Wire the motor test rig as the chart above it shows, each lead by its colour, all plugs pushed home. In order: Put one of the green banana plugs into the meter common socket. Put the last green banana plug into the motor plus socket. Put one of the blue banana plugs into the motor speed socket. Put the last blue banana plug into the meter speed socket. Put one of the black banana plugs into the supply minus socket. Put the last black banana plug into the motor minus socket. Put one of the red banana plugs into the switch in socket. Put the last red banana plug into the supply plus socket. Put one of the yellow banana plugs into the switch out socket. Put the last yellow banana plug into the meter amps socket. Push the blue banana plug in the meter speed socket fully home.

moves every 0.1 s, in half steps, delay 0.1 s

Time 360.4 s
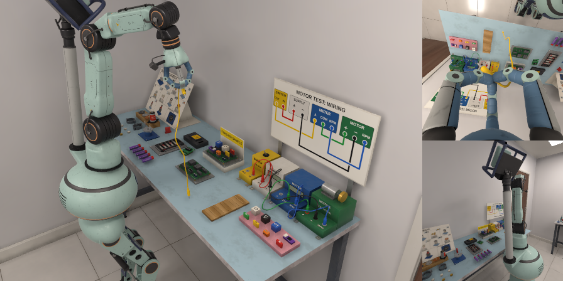C529 R474611551517599503478500598001t500493630i509503633m491504633e395575595

hold
hold
hold
hold
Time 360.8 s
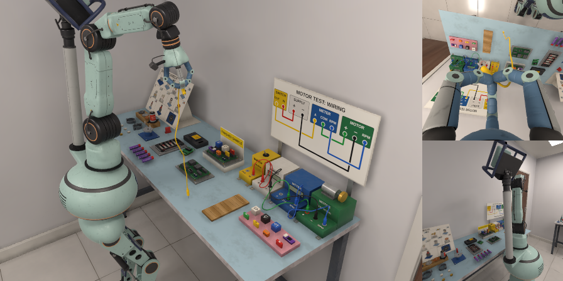C529 R474611551517599503478500598001t500493630i509503633m491504633e395575595

hold
hold
hold
hold
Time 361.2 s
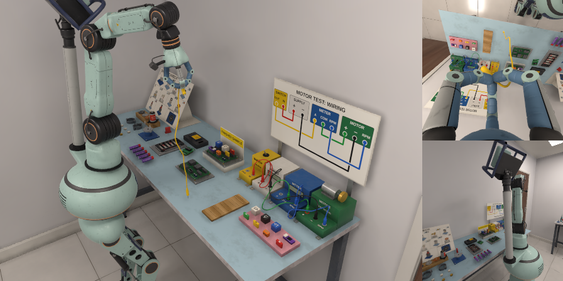C529 R474611551517599503478500598001t500493630i509503633m491504633e395575595

hold
hold
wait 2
R494504506
R489514515502500501500
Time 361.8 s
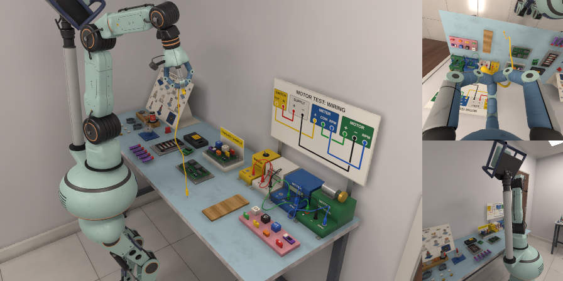C529 R474611551517599503478500598001t500493630i509503633m491504633e394575596

R485534521502500504500
R488552525
R512558530504506500500
R540554535511514497500t500502499i491497494m509496494
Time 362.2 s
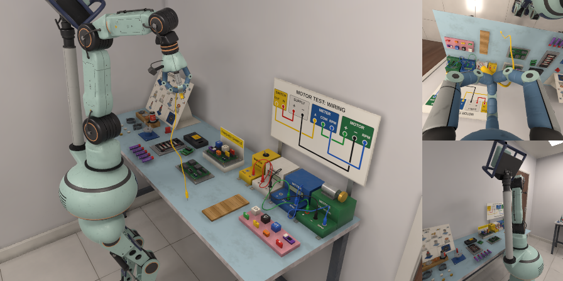C529 R472619556515599505479499598001t500493630i509503633m491504633e390575598

R564540542515522495500i490496493m509496493
R577524547516526493500t500503499m510496493
R581520552515526490500
R582522553515526490500
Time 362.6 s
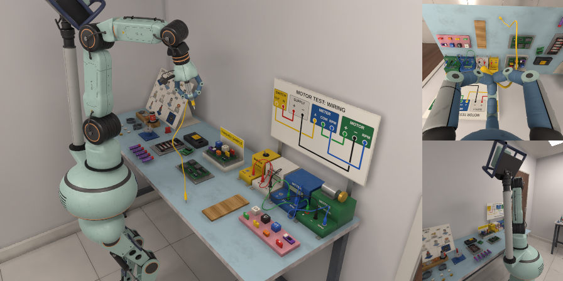C529 R487627566520597512495489599001t500493630i509503633m491504633e396576595

R584526551518528490500
R584534551520530489500
R582542550519528491500
R582550550521528492500
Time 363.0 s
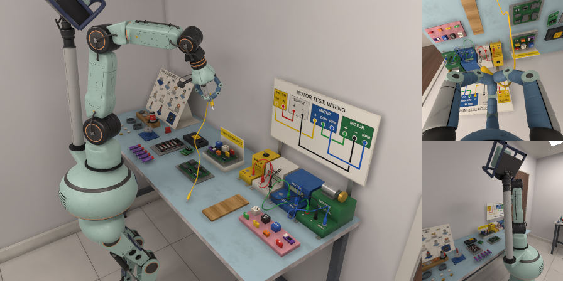C529 R505634577530594518514476596001t500493630i509503633m492504633e404577593

R582558550522530490500
R577566550524530491500
R562578548526530492500
R548592544527530493500
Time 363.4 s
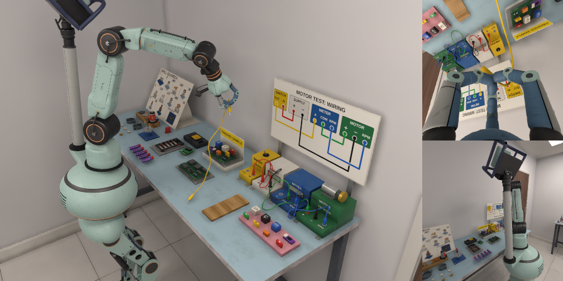C529 R522647588540588526532460586001t500493630i509503633m492504633e414580592

R531604539529530494500
R517610533529528494500
R511616532528528496500
R509618533530528497500
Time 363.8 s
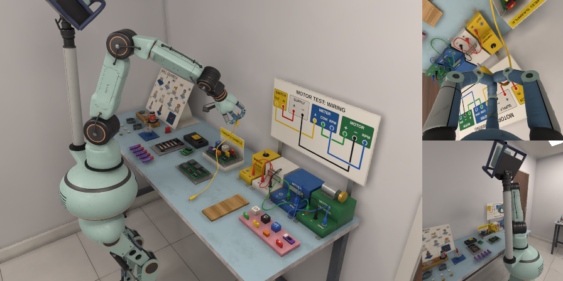C529 R529670597550580534547442567001t500493630i509503633m492504633e422583592

R510614531527524497500
R512612528524522498500
R514604524520516498500
R516592521515512497500
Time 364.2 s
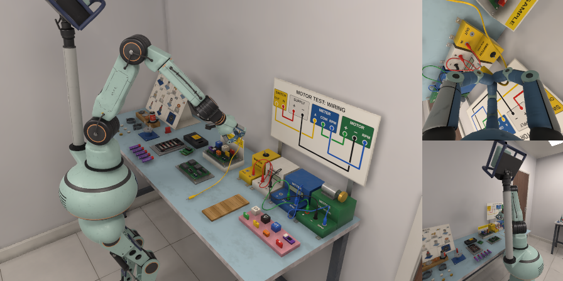C529 R531694604557572540556430545001t500493630i509503633m492504633e435590591

R518578520508508498500
R519572518
R521566515
R520562514501500498500t500502499i491497494m509496494
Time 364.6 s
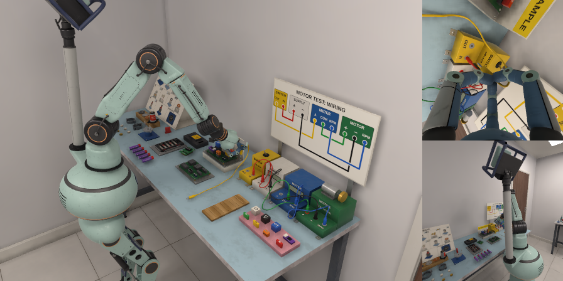C529 R536711608560569541557428539001t500493630i509503633m492504633e447599592

R520560514t500501500i492497495m508497495
R519556511
R513542510
R508526507
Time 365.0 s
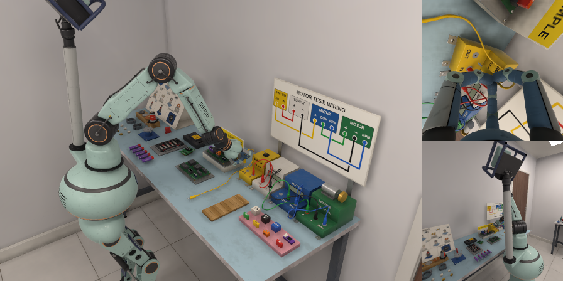C529 R540724611560569541557427539001t500493631i509503634m492504633e456608592

R504512505
R502504501
hold
hold
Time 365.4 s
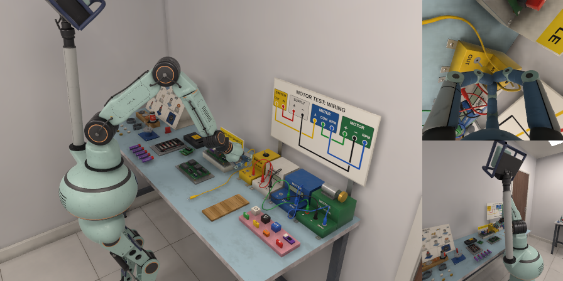C529 R541726612560568541556427539001t500493631i509503634m492504633e457609593

hold
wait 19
R503506502
R505510503
R506510501
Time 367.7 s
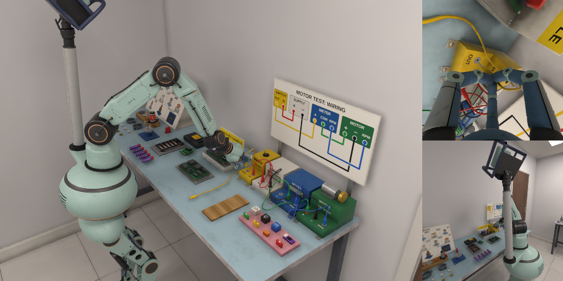C529 R541727612560568541556427538001t500493631i509503634m492504633e458610593

R504510500
R504508500
R506506501
R506504501
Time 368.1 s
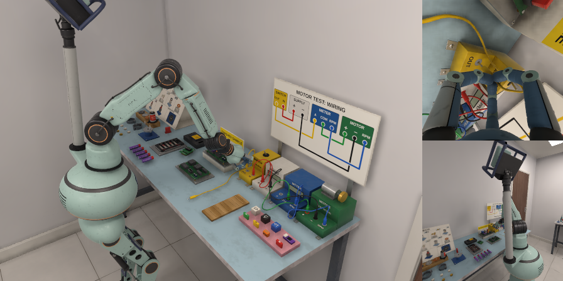C529 R542729612560568541556427538001t500493631i509503634m492504633e459612593

R506504501
R504506500
R505506499
R504504498
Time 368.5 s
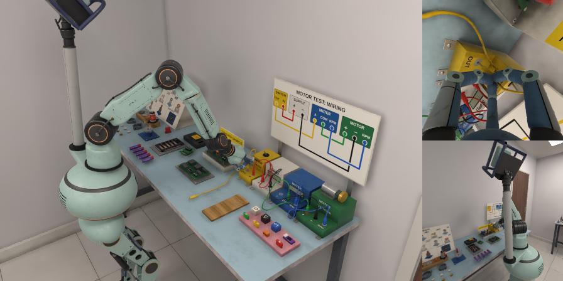C529 R543730612560568541556427539001t500493631i509503634m492504633e460613593

R499502497
R497502498
hold
hold
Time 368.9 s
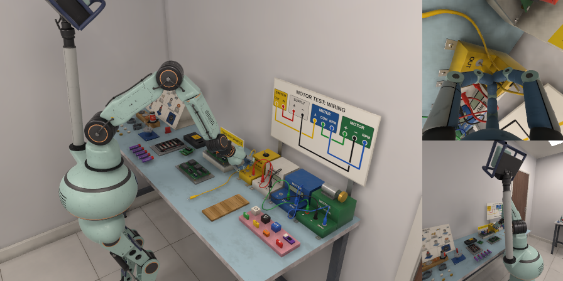C529 R543730612560568541556427538001t500493631i509503634m492504633e460613593

hold
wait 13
Rt500502499i491497494m509496494
Rt500506497i486494490m513494490
R500502500t500509494i482492485m517491485
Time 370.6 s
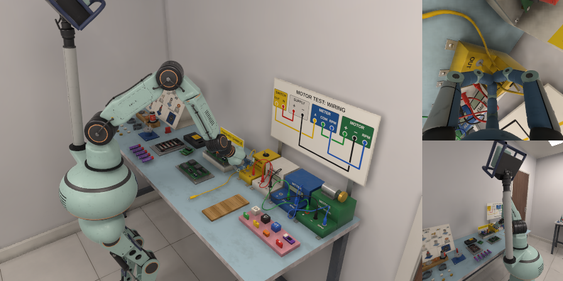C529 R543730612560568541556427538001t500493631i509503634m492504634e460613593

R501506498
R501510498
R498512499t500509494i481491484m519490484
R498514499t500510492i479490481m520489481
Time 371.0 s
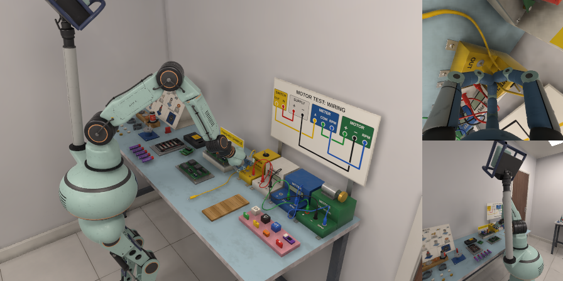C529 R543731612560568542556427539001t500494630i509504634m492504634e461614592

R500514500t500512491i477488479m522488479
R500514500t500512490i476488477m523487477
R500518500
R500522500t500512491m523487478
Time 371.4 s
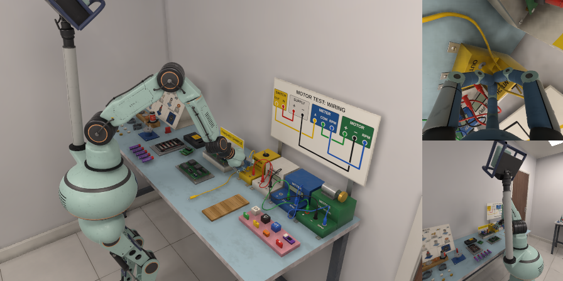C529 R543733612561568542556426538000t500495630i509504634m492505634e461615592

R501522498
R503522499
R503522499
hold
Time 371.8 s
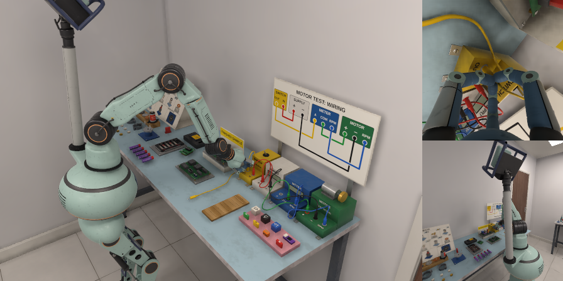C529 R543734612561567542555426538000t500496629i509505634m492506634e462616592

hold
R502510501t500510492i477487478
R500502500t500503496i484491486m515490486
R502500501t500491502i499500495m501499495
R500500500t500484504i508506498m491505498
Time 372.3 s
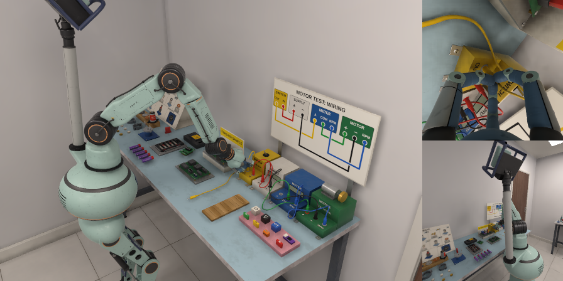C529 R543734612560568542556427538000t500495630i509504634m492504634e462616592

R495496497t500485504i510508500m489507500
R491488492t500489502m490507501
R482474487t500497500i504502501m494504501
R473460482498500503500m496503501
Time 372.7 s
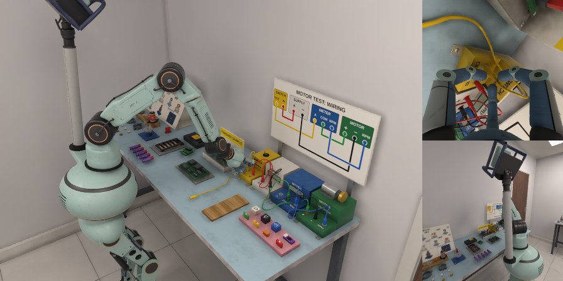C529 R541732611560568541556427538026t500479633i518511633m482511632e460613592

R472444484492500514500m499500501
R476436486486502524500m501499500
R480432486484502528500
R483434485484502528500m502499500
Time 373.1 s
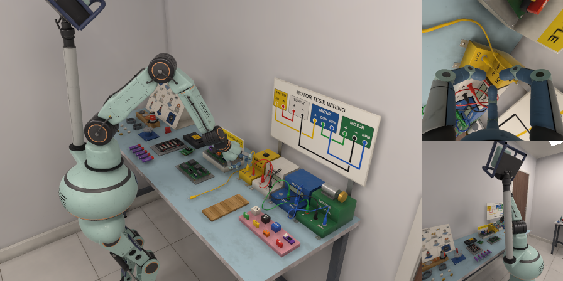C529 R535720607552577536565437542027t500479633i519511633m480511633e449601593

R483438485484502528500
R482442487484502528500
R474448485481502533500
R451464473473504547500
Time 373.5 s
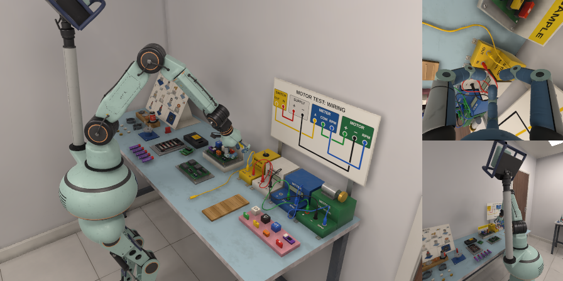C529 R531707604535590526576457548026t500479633i519511633m482510633e441594594

R432480458464506558500
R421508449461506558500
R416538449461504554500
R414556452465504551500
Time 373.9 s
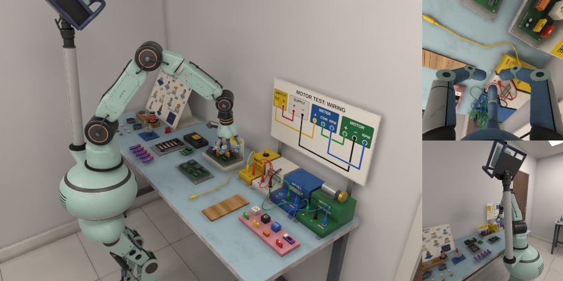C529 R514706594498600501587501550026t500479633i519511633m482510633e444596597

R415562455467504548500
R420566455470504543500
R425570458475504539500
R433574463482502531500
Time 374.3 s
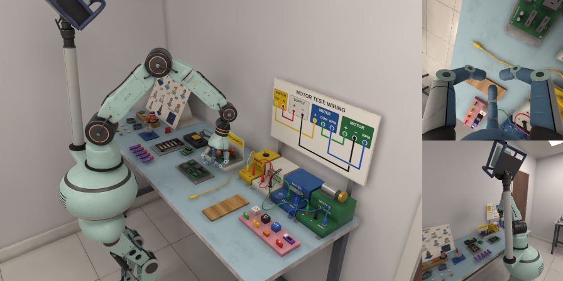C529 R496719584466592480581539543026t500479633i519511633m482510633e453605598

R446576470488502521500
R457574479493502512500
R466570482499500506500
R477550489501500503500
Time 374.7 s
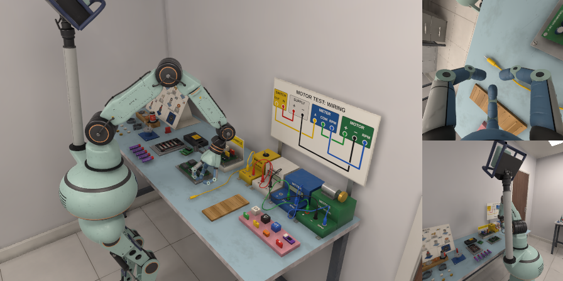C529 R485735578453584474575554538026t500479633i519511633m482510633e461615597

R488530493
R495516497
R498506499
hold
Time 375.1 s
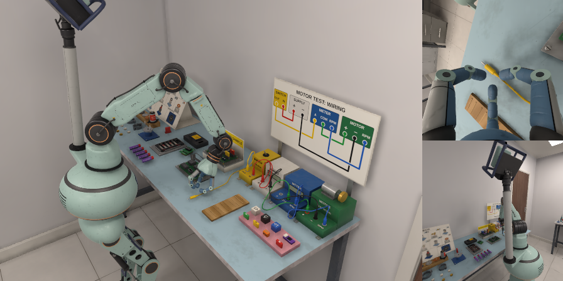C529 R482741576452584474575554538026t500479633i519511633m482510633e462617596

hold
R498502499
R498506496502498501500
R496508495
R497508494501498498500
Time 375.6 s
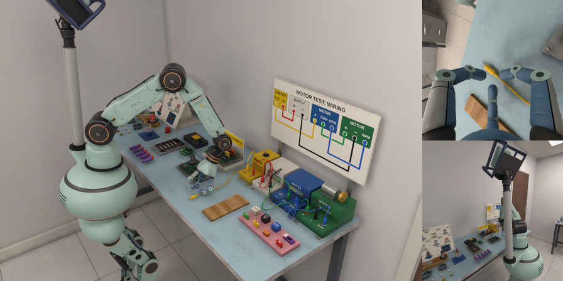C529 R482742576452584475574554539026t500479633i519511633m482510633e463617596

R497508494501496498500
R497508494
R496508495502498501500
R496508495503498499500
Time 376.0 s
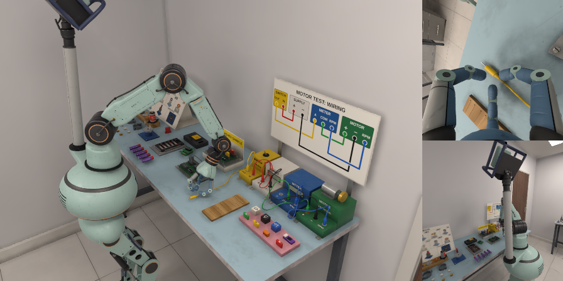C529 R481744575453585474574553541026t500479633i519511633m482510633e463618595

R496508495501498498500
R496508495
R497508498
R497508498
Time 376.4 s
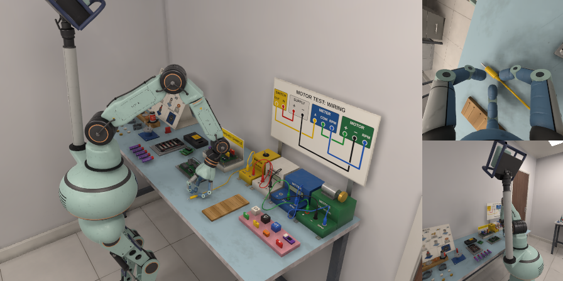C529 R480746574454585474574553542026t500479633i519511633m482510633e463618595

R497508498
R497508498
R498508499
R500508500
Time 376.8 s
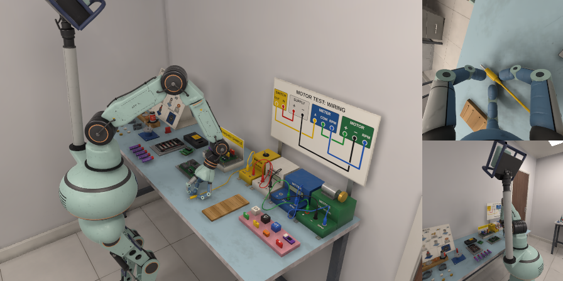C529 R479747573454585474574553542026t500479633i519511633m482510633e464619595

R500508500
R500508500
R500500500
hold
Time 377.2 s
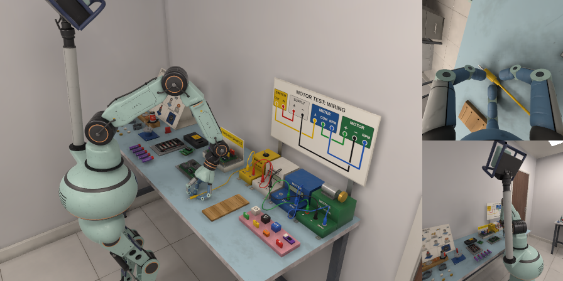C529 R479749573454585474574552542025t500479633i519510632m482509632e464620595

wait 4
Rt500503500i497499500m503499500
R500502500t500505500i496498500m504498500
Ri496498500m504498500
R500502500t500504500i496498500m504497500
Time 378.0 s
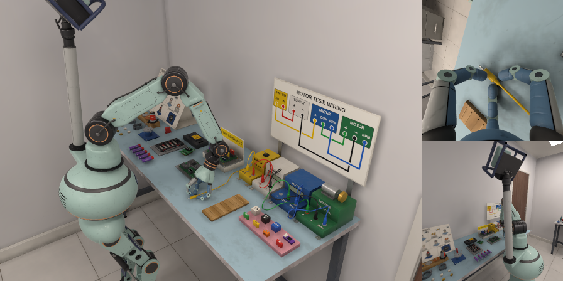C529 R479749573454585474574553542019t500483633i516509632m485509633e464620595

R500504500t500504500i496498500m504497500
Rt500504500i496498500m504498500
Rt500499500i496498500m502499500
Ri496497500m500501500
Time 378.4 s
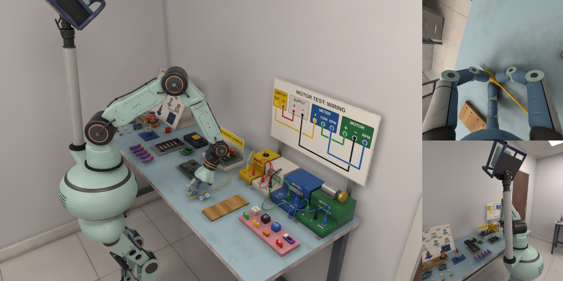C529 R479749573454585474574553542011t500486633i511507633m488506633e464620595

Rt500501499i499499499m502499499
Rt500504498i497499497m504498497
Rt500505498i497499497m505498497
R500492500t500503499i496499497
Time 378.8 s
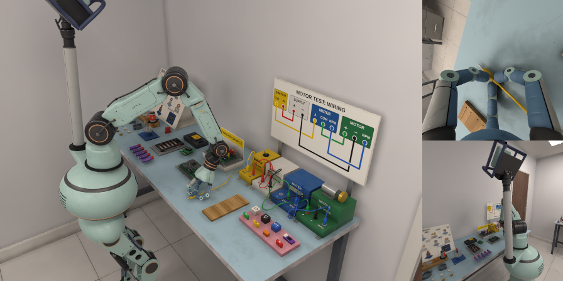C529 R479749573454585474574553542009t500487631i510506632m489506632e464620595

R503480502m505498497
R509454505502500497500t500501500i496498498
R514428508505500491500t500502499i495498497m505498497
R514404508513498482500i495497497
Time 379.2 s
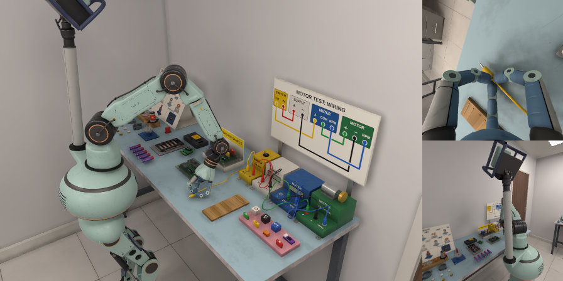C529 R481742574456586475575551543006t500489631i510505632m490505632e459613595

R515386506521498473500t500503499i493497496m507497496
R515380506524498468500i493497495m508497495
R523384504522498467500t500503499i492497495m508497495
R544394500524500463500t500502499i492497495
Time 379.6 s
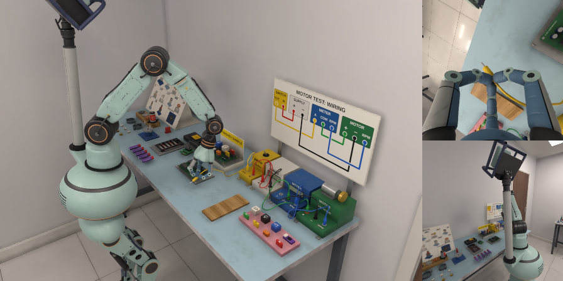C529 R485717576476596488582527550003t500492630i510504632m491503631e438592592

R565410492526500460500m509497495
R588434480526498460500i491497495
R606460474525498461500
R615480470524498463500t500502499
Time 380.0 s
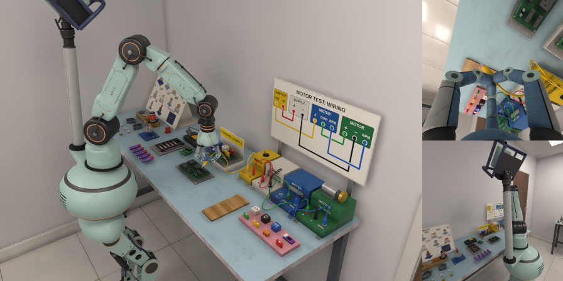C529 R501700574505600506585493553002t500492629i510503632m491503632e430587588

R619492468523498465500
R616498468520498466500
R617500467521500464500
R616500468521500464500t500503499
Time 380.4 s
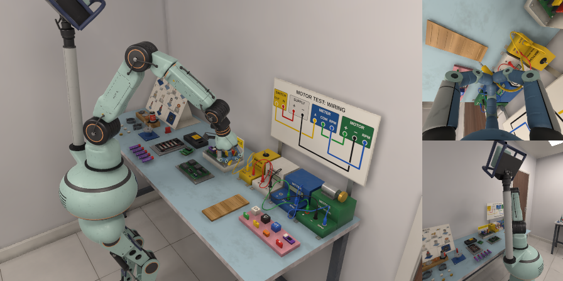C529 R527698568530593522578463550002t500492630i509503632m491503632e440594579

R616500468521498464500
R615504470520498466500
R610512474519500467500
R592532485516500472500
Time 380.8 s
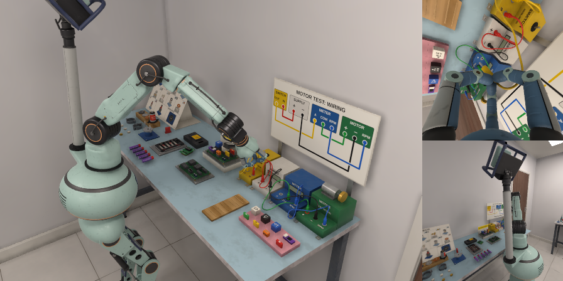C529 R552697561551578536565438544002t500492630i509503633m491503632e452608570

R575552495512500479500
R553564505
R534570513503502495500
R523568516
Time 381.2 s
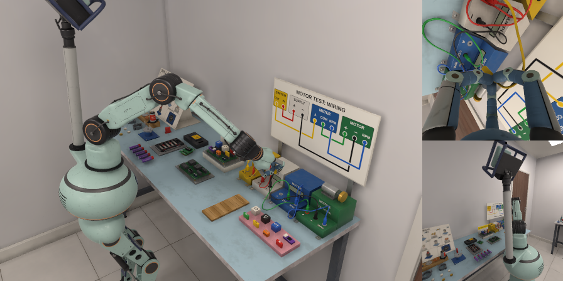C529 R567707560560569541557428539002t500493630i509503633m491503632e461622566

R519568516
R519566516
R517560515
R513544510
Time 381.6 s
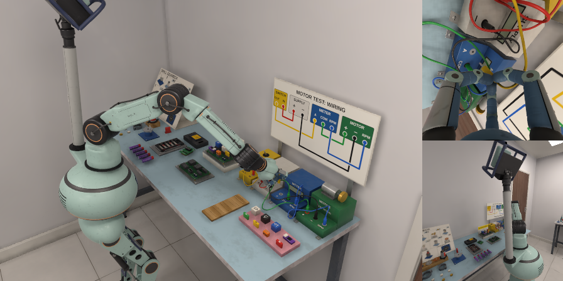C529 R571721564560568541556427539002t500493630i509503633m491503632e467632566

R509526505
R502512504
R499506502
hold
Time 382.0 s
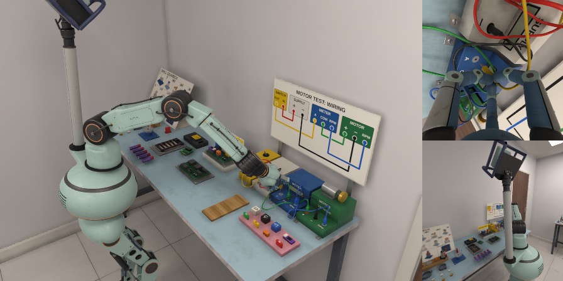C529 R573726565561568541556427538002t500493630i509503633m491503632e468634567

hold
hold
R500502500
R498506499
R498510499
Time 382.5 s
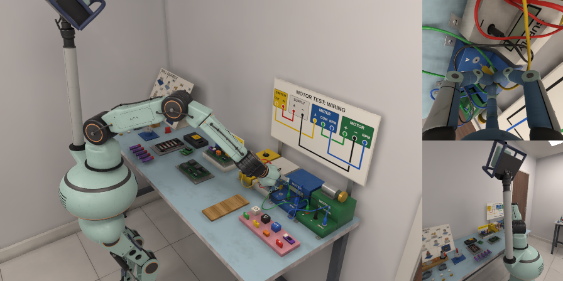C529 R573727565561568541556427538002t500493630i509503633m491503632e468635566

R499512497
R499510497
R503506499
R504504500
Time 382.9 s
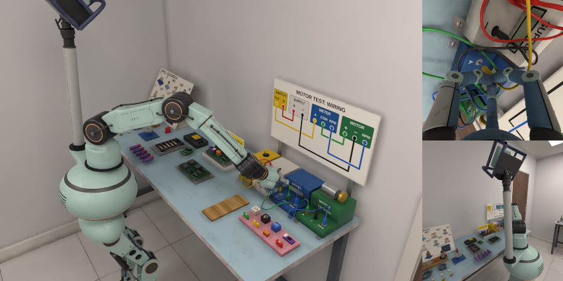C529 R573729564561568541556427538002t500493630i509503633m491503632e469636566

R506506501
R506506501
R504506500
R504502500
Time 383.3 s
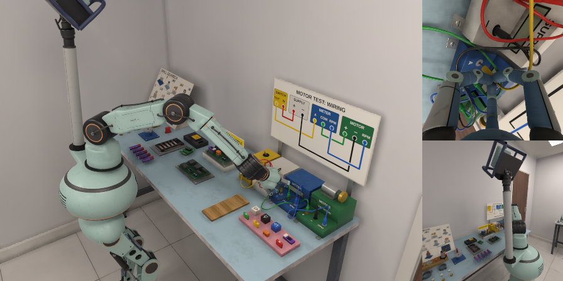C529 R574730564560568541556427538002t500493630i509503633m491503632e469638566

R502502501
R500502500
hold
hold
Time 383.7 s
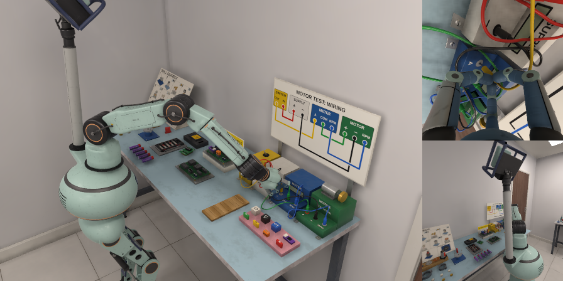C529 R574730564561568541556427538002t500493630i509503633m491503632e469638566

hold
R498502499t500506496i485494489m514494489
Rt500511492i479490481m521490481
R498504499t500512491i478490480m522490480
R500508500t500510493i480490482m520490482
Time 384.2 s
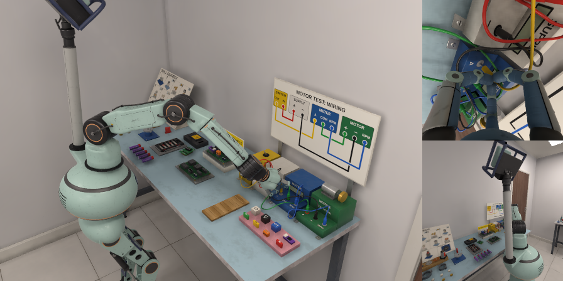C529 R574731564561568541556427538001t500493629i509503633m491503632e469638566

R499512502t500509494i481491483m520491483
R499514502t500510493i479490481m521490482
R500516500t500511492i478489479m522489480
R500514500
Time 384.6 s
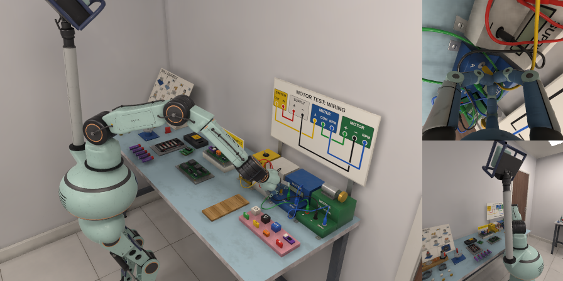C529 R574732564561568541556427538001t500494629i509504633m491504633e470640566

R500518500t500511492
R499520502
R499522502
R500522500
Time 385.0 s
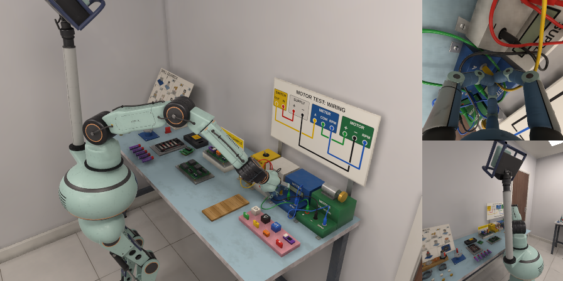C529 R574734564561568541556427538000t500495629i509505633m491505633e470641566

R500522500
hold
hold
R500512500t500509493i479488480m521487480
